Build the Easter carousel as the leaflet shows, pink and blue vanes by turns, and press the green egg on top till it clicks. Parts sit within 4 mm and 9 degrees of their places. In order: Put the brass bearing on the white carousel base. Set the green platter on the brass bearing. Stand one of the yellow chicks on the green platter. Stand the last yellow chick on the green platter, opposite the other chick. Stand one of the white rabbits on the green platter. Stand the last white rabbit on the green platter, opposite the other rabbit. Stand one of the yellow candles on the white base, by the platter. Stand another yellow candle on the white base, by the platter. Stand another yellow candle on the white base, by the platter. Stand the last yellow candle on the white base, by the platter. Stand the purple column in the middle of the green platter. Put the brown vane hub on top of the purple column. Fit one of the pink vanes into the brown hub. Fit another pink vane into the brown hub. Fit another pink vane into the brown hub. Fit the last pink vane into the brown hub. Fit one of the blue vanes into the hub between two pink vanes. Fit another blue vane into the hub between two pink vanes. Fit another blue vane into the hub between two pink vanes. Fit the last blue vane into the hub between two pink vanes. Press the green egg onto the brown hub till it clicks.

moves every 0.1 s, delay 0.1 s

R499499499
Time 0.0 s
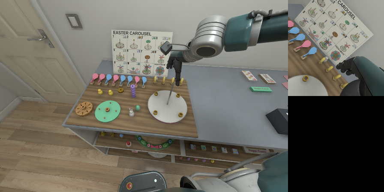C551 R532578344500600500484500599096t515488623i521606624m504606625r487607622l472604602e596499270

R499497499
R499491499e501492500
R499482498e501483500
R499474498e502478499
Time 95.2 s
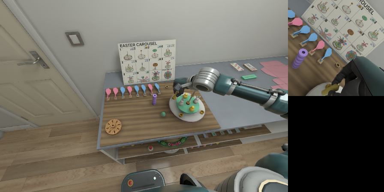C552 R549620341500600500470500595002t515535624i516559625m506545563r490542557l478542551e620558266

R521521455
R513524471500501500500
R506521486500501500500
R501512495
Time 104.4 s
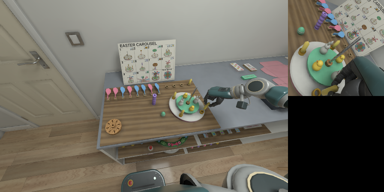C552 R589628333501600500428500569003t515533624i516557626m507545562r490543556l478542551e624551244

hold
hold
hold
R499499499
hold
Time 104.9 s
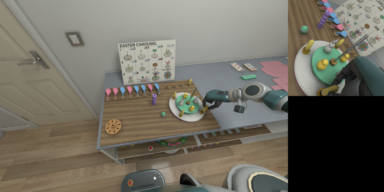C552 R589630332500600500428500569003t515533624i516557626m507545562r490543556l478542551e624551244

R498501500
R498503501
R498504501
R499505500
R499505499
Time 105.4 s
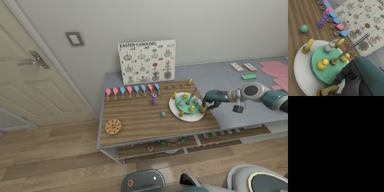C552 R589631333500600500428500569003t515533624i516557626m507545562r490543556l478542551e624551244

R499505498
R499505498
R499505498
R499505499
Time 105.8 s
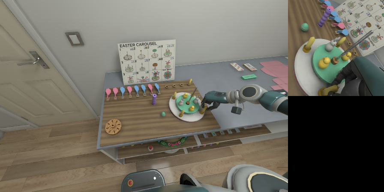C552 R589634333500600500428500569003t515533624i516557626m507545562r490543556l478542551e624551245

R499505499
hold
Rt503512496
R499500499
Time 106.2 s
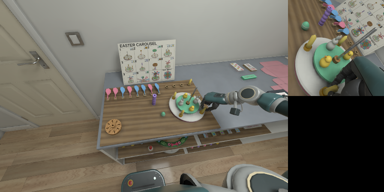C552 R589635333500600500428500569003t515533624i516557626m507545562r490543556l478542551e624552246

hold
Rt502507498i501492498
Rt500502500i500498500
Rt500499500i500501500
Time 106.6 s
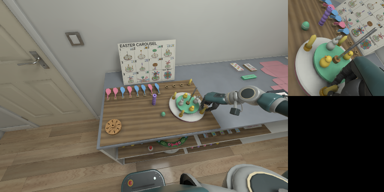C552 R589635333500600500428500569003t516533624i516558626m507545562r490543556l478542551e624552246

Rt500499500
Rt500498500i500502500
Rt500498500i500502500
Rt500494500i499508499m500500502r500499502l500499501
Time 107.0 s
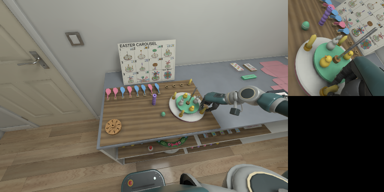C552 R589635333500600500428500569006t516531624i516560626m507545562r490543556l478542551e624552246

Rm500497504r500497503l500500503
Rt499497500m500499505r500498506l500499504
Rm499499507r500499504
R499495499m499500506l501498504
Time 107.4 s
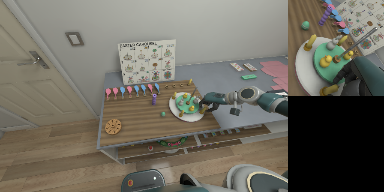C552 R589635333500600500428500569014t515526624i515567625m507543567r490540561l478541555e624552246

R499483499m500500505r500500502
R498469502l501499503
R498458510500501500500m500500502r500500502
R498458523m500500502r500500502
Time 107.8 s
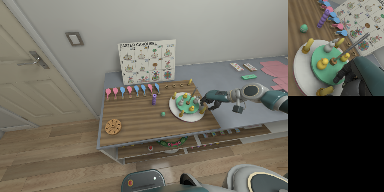C552 R589627334500600500428500569014t515526624i515568625m507543573r490540563l479539558e624550244

R499468542500503500500r500500502l500500501
R498483556500504500500r500500502
R498500564500504500500
R498511565500503500500
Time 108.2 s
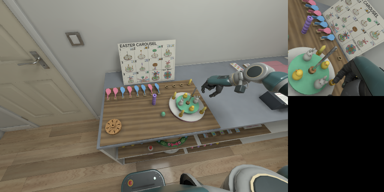C552 R589616352500600500431500572014t515526624i515568625m507543574r490540566l479539560e621557261

R498516564500504500500
R498516563501504499500e471518559
R498515562501504499500
R499515558501504499500
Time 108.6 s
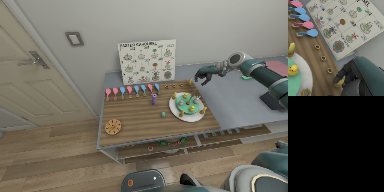C552 R588622379499600499435500576014t515526624i515568625m507543574r490540566l479539560e610565285

R499519543
R499520526501502499500
R500513510
hold
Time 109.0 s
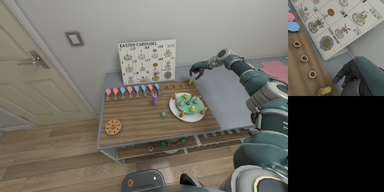C552 R588630395499600499438500578014t515526624i515568625m507543574r490540566l479539560e598570298

hold
hold
R497510501
R496519503501500499500
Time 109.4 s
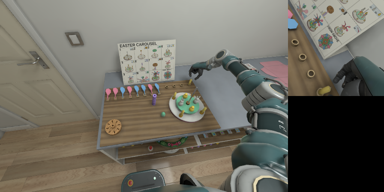C552 R588631396500600500438500578014t515526624i515568625m507543574r490540566l479539560e597571299

R496523502
R498520499
R499511498
R499503498
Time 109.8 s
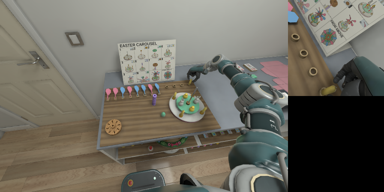C552 R588640397500600500438500578014t515526624i515568625m507543574r490540566l479539560e594575300

hold
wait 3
R499498497
hold
hold
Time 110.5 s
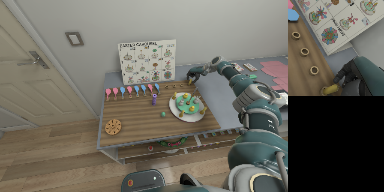C552 R588640397500600500438500578014t515526624i515568625m507543574r490540566l479539560e594575300

hold
Rt500503500i500499500
R498498498t500505500i500496500
R498498498t500505500
Rt500504500i500496500
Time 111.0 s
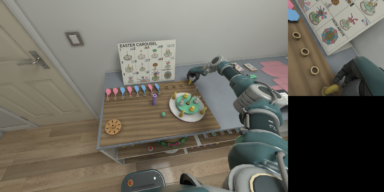C552 R588640397500600500438500578009t515530624i515565625m507543574r490540566l479539560e594575300

Rt500504500i500496500
Rt500504500i500496500
Rt500504500i500496500
Rt500504500i500496500
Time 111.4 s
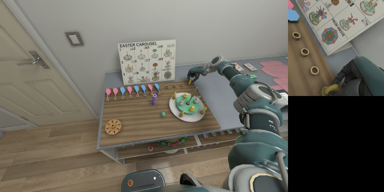C552 R588640397500600500438500578003t515534625i515561626m507543574r490540566l479539560e594575300

Rt500503499i500498499
Rt501507498i501494498m500500498r500500498l500500498
Rt501511496i502490496m500500497r500500497l501500497
Rm500500497r500500497
R498497498t501511497i502489497m500500497r500500497l501501497
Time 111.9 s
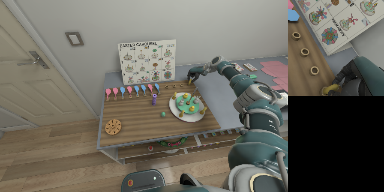C552 R588640397500600500438500578001t515536624i516560625m507543572r490540563l479539557e594575300

R498490498m500500497r500500497
R499481496m500500497r500500497l500500498
R498474487t501511496m500500497r500500497l500500498e518485488
R497473474
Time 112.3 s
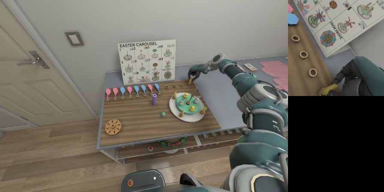C552 R587635396500600500438500578001t515536624i516560625m507543569r491540560l479540555e596573299

R496478459i501489496m500500497r500501497l500501498
R493484449
R492488444t501510497m500500497l500501498
R492491448m500501498r499501499
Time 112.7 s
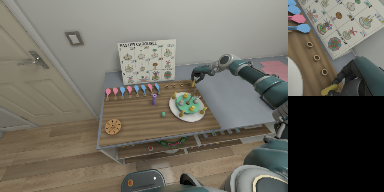C552 R585626376501600501438500578001t515536624i516559625m507544565r491541557l479541552e614564279

R494502462
R496512478
R498512491m500501499r500502499l500501500
R499505497
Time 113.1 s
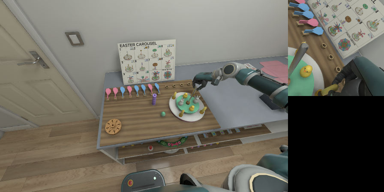C552 R584629366501600501438500578002t515536624i516559625m507545563r490542556l478541551e618562270

hold
hold
hold
R499501500
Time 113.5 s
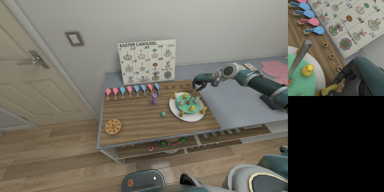C552 R584629366500600500438500578002t515536624i516559625m507545563r490543556l478542551e618562270

R499504500
R499505500
R500505499
R499505499
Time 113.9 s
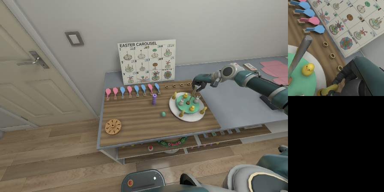C552 R584631366500600500438500578002t515536624i516559625m507545563r490543556l478542551e618562271

R499505499
R499505499
R499505498
R499505498
